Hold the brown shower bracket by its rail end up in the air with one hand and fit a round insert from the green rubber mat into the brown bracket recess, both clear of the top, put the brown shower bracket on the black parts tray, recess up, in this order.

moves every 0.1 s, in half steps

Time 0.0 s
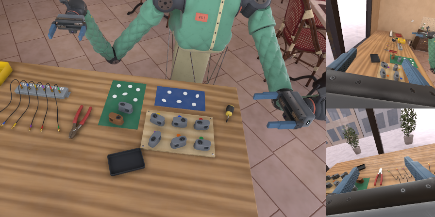C550 R410638449499507400400502501110e435743561 L583626353400507496497509600110e674705442

R502496503 L502498503
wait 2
R503498501
Re510496501 Le494496501
hold
Re515492505 Le496492505
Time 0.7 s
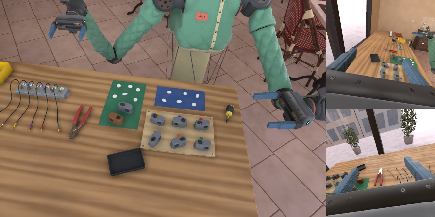C550 R410638448499507400400502501110e437742561 L583626353400507496497509600110e674705442

Re517492506 Le497492506
Re520488507 L503496501e497488506
Re520490507 Le495490508
Re521488508 Le495488508
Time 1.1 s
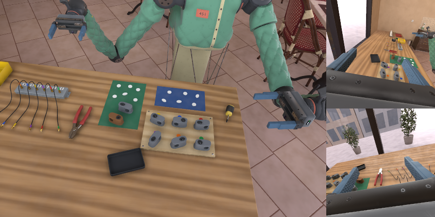C550 R411638448499507400400502501110e440740563 L583626353400507496497509600110e674703444

Re523488507 Le496488509
Re526486508 Le496486509
Re527484510 Le495484512
Re530480512 Le495482512
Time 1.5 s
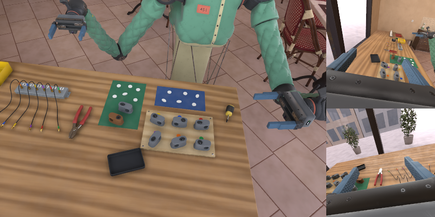C550 R411638448499507400400502501110e446737566 L583626353400507496497509600110e674700446

Re530480512 Le496482514
Re533478513 Le496480514
Re533476513 Le496480514
Re535474512 Le495478515
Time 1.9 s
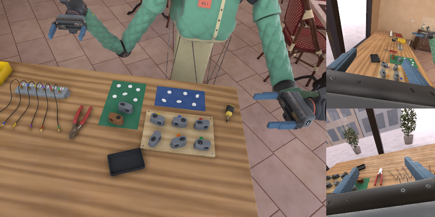C550 R411638448499507400400502501110e453733569 L583626353400507496497509600110e674696450

Re535472512 Le495478515
R501498502e535472512 Le495476515
Re535470512 Le495476515
Re535468512 Le495474515
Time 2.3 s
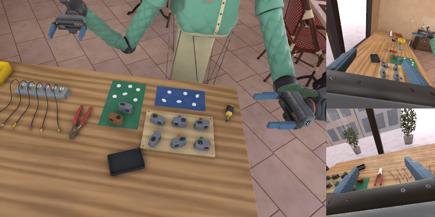C550 R410638448499507400400502501110e460727572 L583626353400507496497509600110e674692453

Re533468513 Le495474515
Re532468511 Le495474515
Re532466511 Le495472515
R502496503e532464511 Le495472515
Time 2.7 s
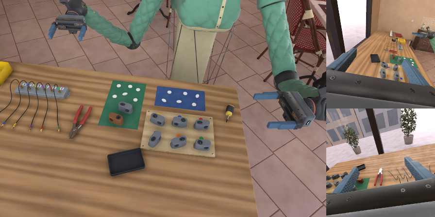C550 R410638448499507400400502501110e467720576 L583626353400507496497509600110e673686457

Re531464509 Le495472515
Re528464509 Le494472513
Re527464507 Le494472513
Re527464507 Le494470513
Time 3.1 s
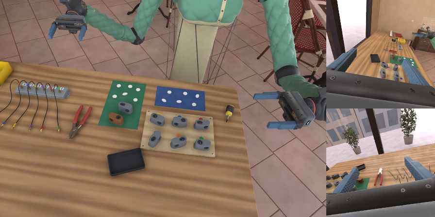C550 R410638449499507400400502501110e474713579 L583626353400507496497509600110e673681461

Re526464505 Le494470513
Re526464505 Le493470511
Re524462505 Le493470511
Re524462505 Le493468511
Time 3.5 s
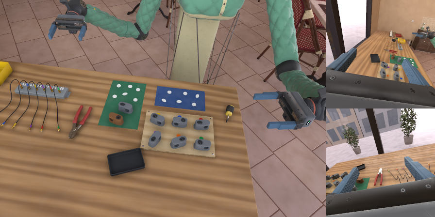C550 R410638449499507400400502501110e480705582 L583626353400507496497509600110e672675464

Re524462505 Le493468511
Re523462503 Le493468511
Re522462501 Le492468510
Re522462501 Le492468510
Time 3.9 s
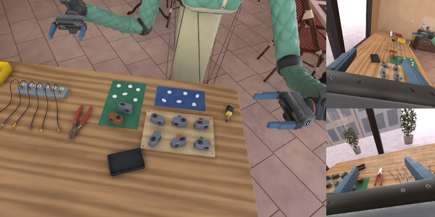C550 R410638449499507400400502501110e485697584 L583626353400507496497509600110e672669467

Re520460502 Le492466510
Re519460500 Le492466510
Re521460499 Le491464508
Re518462499 Le491466508
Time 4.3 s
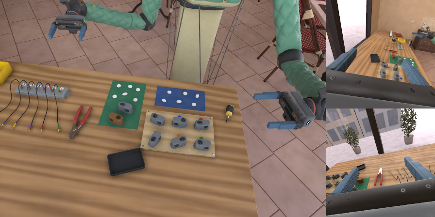C550 R410638449499507400400502501110e490689585 L583626353400507496497509600110e671663470

Re515464498 Le491468505
Re512470497 Le493472504
R503494501e510474497 L502496503e492476502
Re507478496 Le494478501
